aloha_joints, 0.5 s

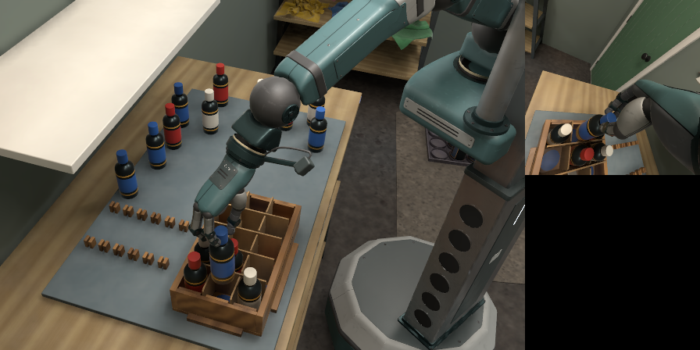R joints -90 54 59 30 0, 46 750 1036, 0 0 -100, 1 100 0, 16, tips 15 29 125, 21 60 126, 4 61 126. Torso joints 698. Base. Camera -409 1058 1690, 55 -47 -69, -62 -78 4
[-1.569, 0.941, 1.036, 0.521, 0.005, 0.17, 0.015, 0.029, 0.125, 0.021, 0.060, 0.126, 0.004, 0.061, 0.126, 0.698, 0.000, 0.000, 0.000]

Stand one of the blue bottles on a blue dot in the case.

[-1.569, 0.953, 1.072, 0.453, 0.019, 0.02, 0.015, 0.038, 0.123, 0.021, 0.054, 0.124, 0.005, 0.058, 0.125, 0.698, 0.000, 0.000, 0.000]
